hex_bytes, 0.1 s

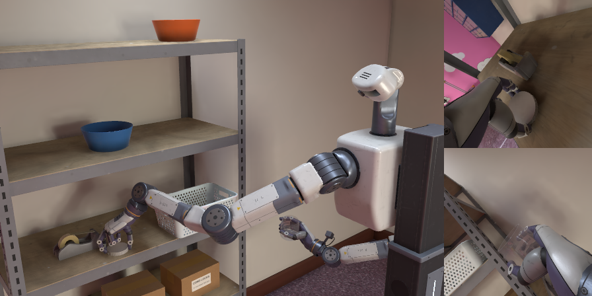R 228 807 1633, -99 -11 9, 12 -34 93, 42, tips 20 25 120, 22 92 123, 5 73 121, -14 73 120, -29 75 109. L -378 749 1391, -2 100 -1, 97 2 23, 66, tips 15 -7 124, 24 -88 125, 6 -87 125, -9 -40 60, -20 -39 54. Base. Camera 1562, 0 27 96, 100 2 0

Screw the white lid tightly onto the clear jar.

800800800800800800B768008008008008008008008008008008008008008008008007FF7F280080080076D8008008008008008008027F080B80C7F67ED7F77F17E8800800800
